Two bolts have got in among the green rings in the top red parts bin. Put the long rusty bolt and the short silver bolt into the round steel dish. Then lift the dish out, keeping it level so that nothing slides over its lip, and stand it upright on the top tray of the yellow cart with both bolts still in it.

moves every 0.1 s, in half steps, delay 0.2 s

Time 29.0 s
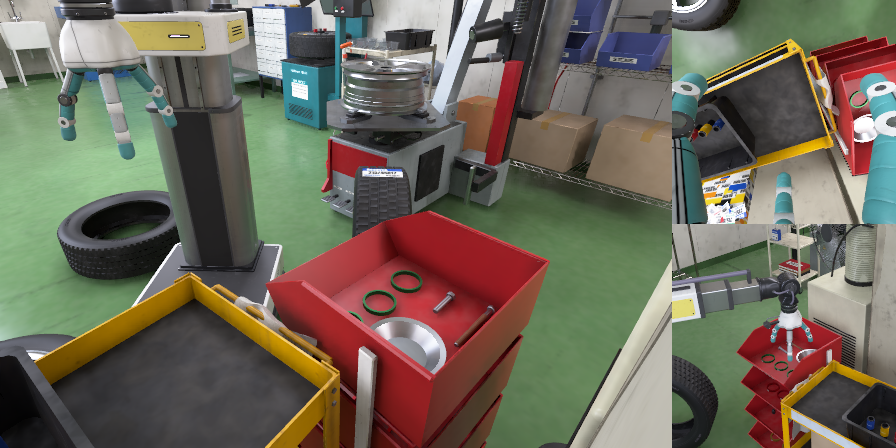C530 R423540390500600500600500497142t500418647i571541647m429541647e416479415

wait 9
R504500500
R526500502495492498500t500504500i497498500m503498500
R552500504490484494500t500507500i494497500m506497500
R579498507485478492500t500510500i491495500m509495500
R595496508481474490500t500510500i491495500m509495500
R606494506478470489500t500509500i491495500m509495500
R609492507477468492500t500507500i491495500m509495500
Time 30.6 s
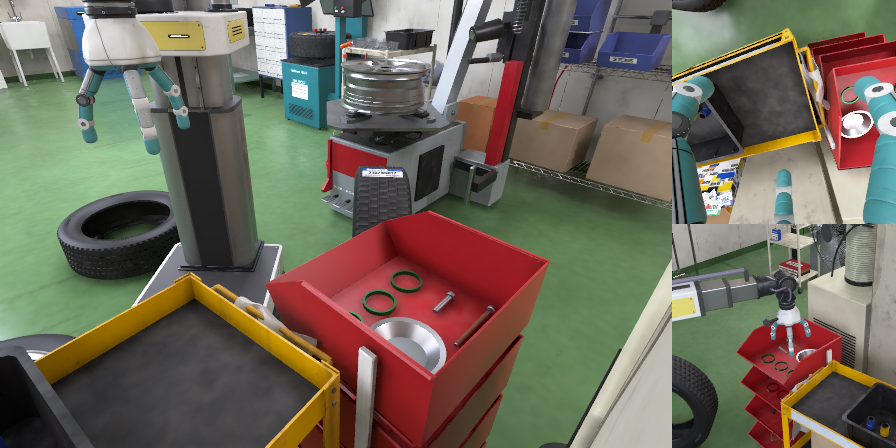C530 R433540391503600494600497506134t500425647i565537647m435537647e422479419

R609490507477468492500t500505500i491495500m509495500
R610490506479470491500t500505500i491495500m509495500
R610488506480470493500t500506500i491494500m509494500
R610488506481470494500t500507500i491494500m509494500
R611486508481470494500t500508500i491494500m510494500
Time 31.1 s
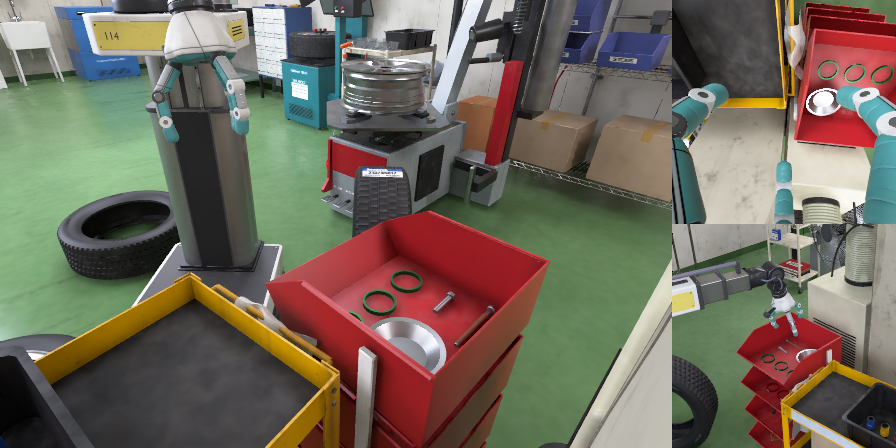C530 R461538392514596478594494534105t500437647i551530647m449530647e440479428

R610486506481470494500t500508500i490495497m510495497
R610486506483470493500t500508500i490494493m510494493
R610486506484470495500t500508499i490494489m510494489
R610486506484470495500t500508499i490495488m509495488
R610486506482470496500t500509495i491495492m509495492
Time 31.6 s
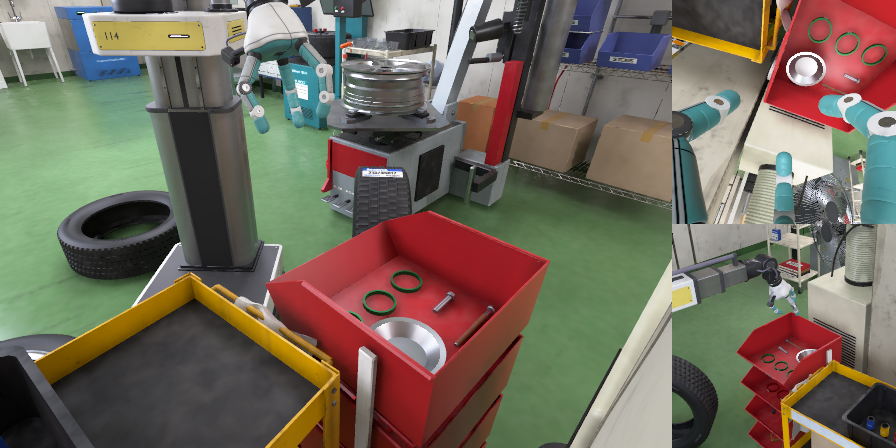C530 R491535393525591467581498558075t500448647i537521644m464521644e459479434

R610484506482470496500t500510492i492496496m508496496
R610484506483470498500t500511489i497498499m503498499
R612482505483470498500t500511490i497498499m503498499
R612482505482472496500t500510494i498499500m502499500
R608484505482474496500t500507499i497498499m503498499
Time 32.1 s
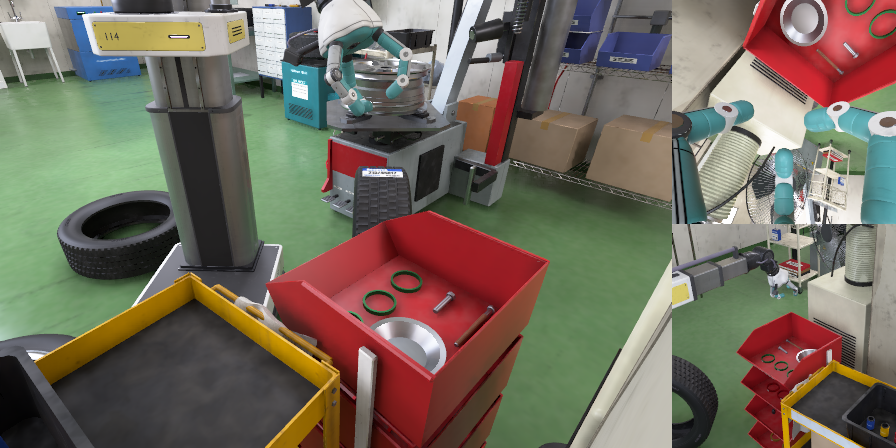C530 R520531394537585462563507577045t500463639i524514633m476514633e478479436

R603484506485474497500i488493494m512493494
R593486504485476497500t500495500i499500500m501500500
R580486505486480496500t500498498i502501501m498501501
R564488504489484497500t500502499
R549492503492488498500t500505499
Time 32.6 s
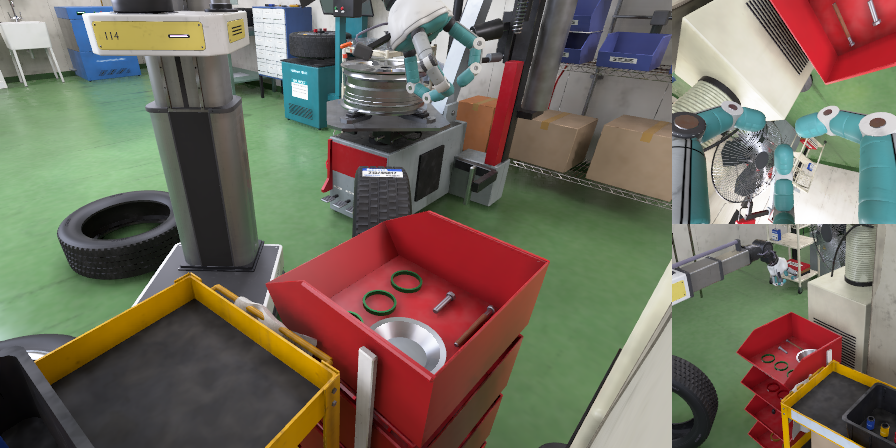C530 R547527395548578460544518588027t500472634i516509630m484509630e498479436

R528496501495492498500
R510498501
hold
hold
hold
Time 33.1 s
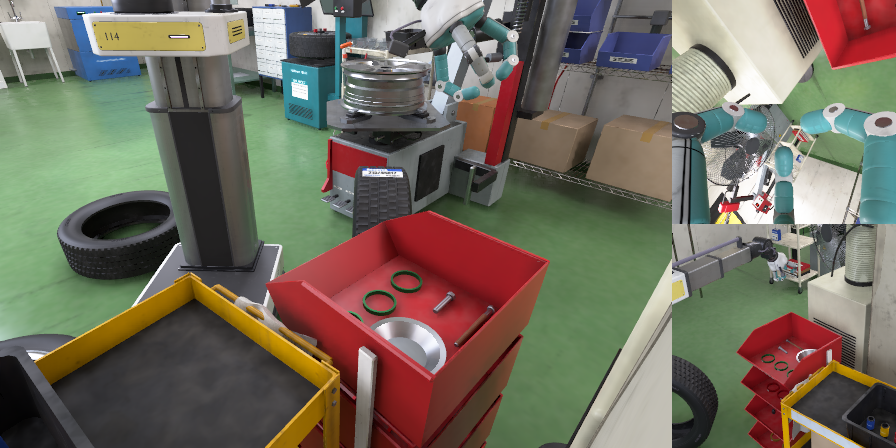C530 R558525396552575460536524590034t500475632i522512632m478512632e505479437

R499502498
R499508498
R500518500e502516499
R500526500e502524499
R500532500e502532499
R500538500e500538500
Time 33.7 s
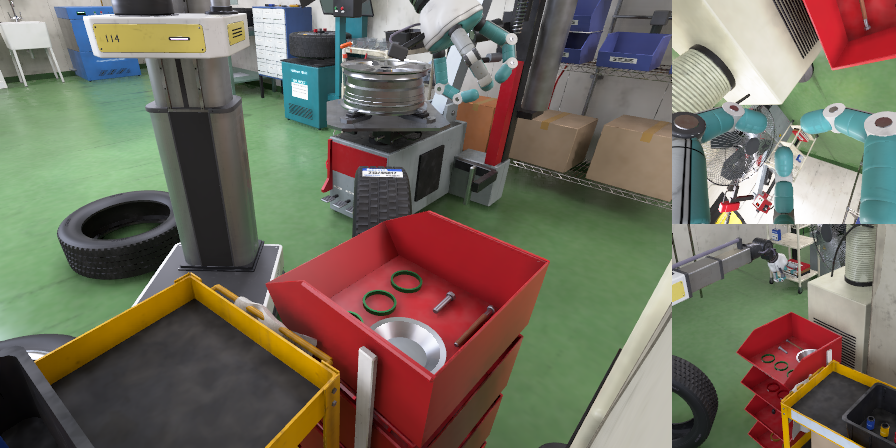C530 R558527396553575460536524590034t500475632i522512632m478512632e505481436

R500544500e502542499
R500552500e504546498
R500558500e504546495
R500560500500500500500e506546494
R500558500e504546498
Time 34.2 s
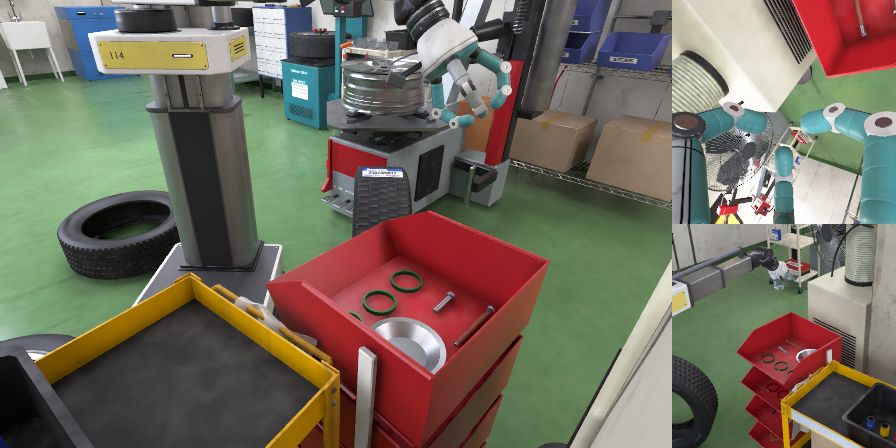C530 R558537396552575460536523590034t500475632i522512632m478512632e505491436

R498554501e500546500
R498554501e500546500
R500552500e500546500
R500552500e502546499
R500556500e502546499
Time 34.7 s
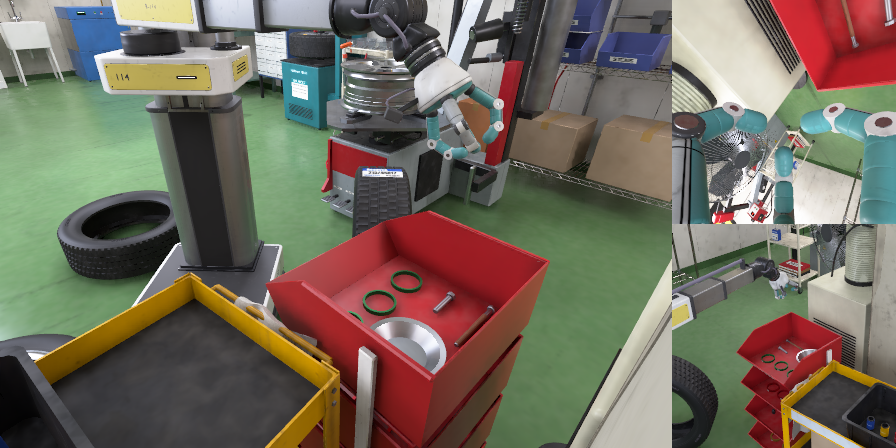C530 R558550396551576461535523591034t500475632i522512632m478512632e506503436

R500556500e502546499
R500552500e500546500
R498552501e500546500
R498554501e500546500
R500554500e502546499
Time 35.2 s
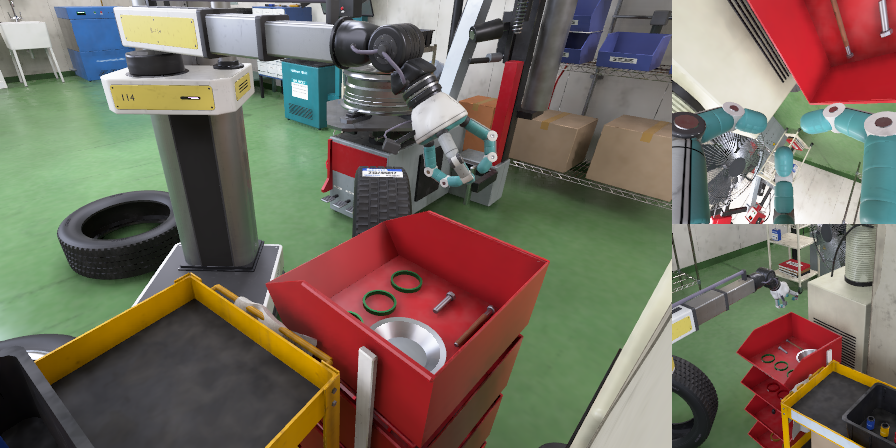C530 R558563396551576461535523591034t500475632i522512632m478512632e506516436

R500556500e504546498
R500556500e502546499
R500552500e500546500
R500552500e500546500
R500552500e500546500
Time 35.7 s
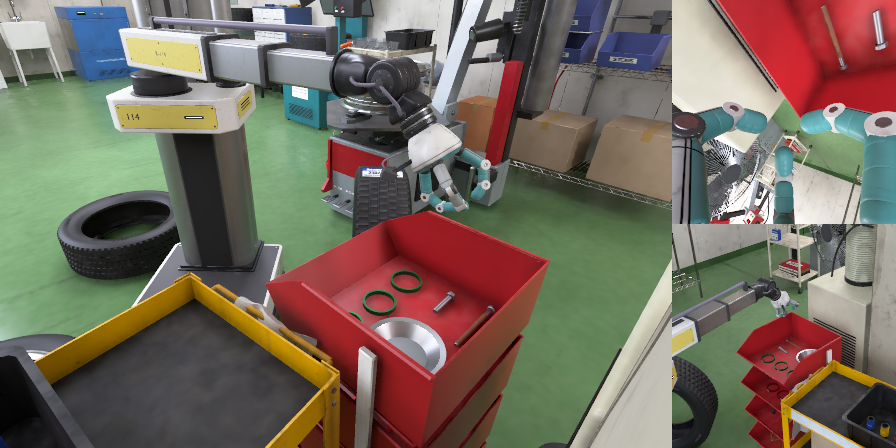C530 R558576396551577461535523591034t500475632i522512632m478512632e506528436

R499554498e502546499
R500556500e501546497
R500554500e502546499
R500552500e500546500
R500554500e500546500
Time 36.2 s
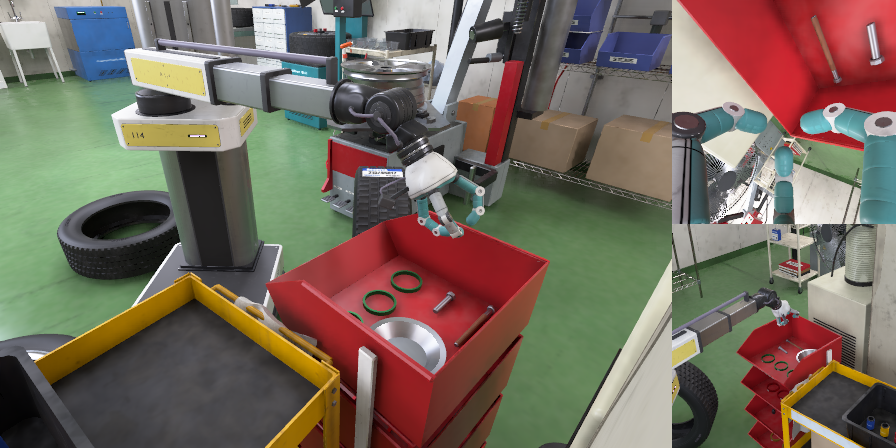C530 R558588396551576461535523591034t500475632i522512632m478512632e506541436

R500554500e502546499
R500554500e500546500
R498554501e500546500
R498554501e500546500
R500554500e500546500
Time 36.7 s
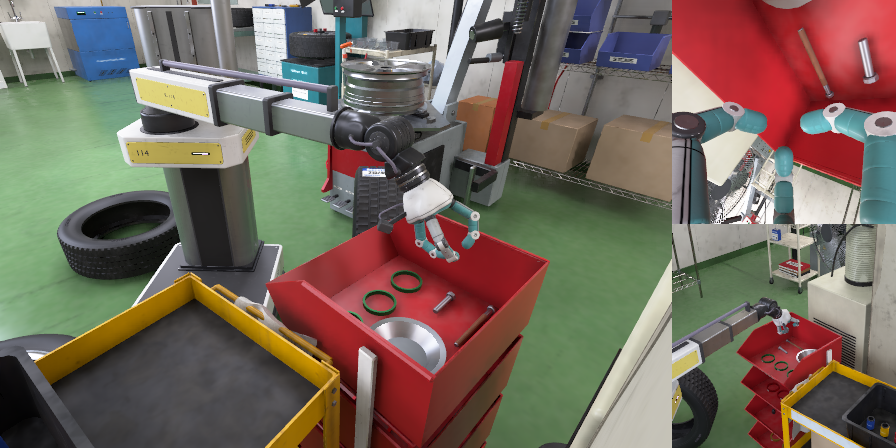C530 R558600396551576461535523591034t500475632i522512632m478512632e506553436

R500554500e502546499
R500550500e500546500
R500546500e496546502
R500538500e495544503
R500528500e496532502
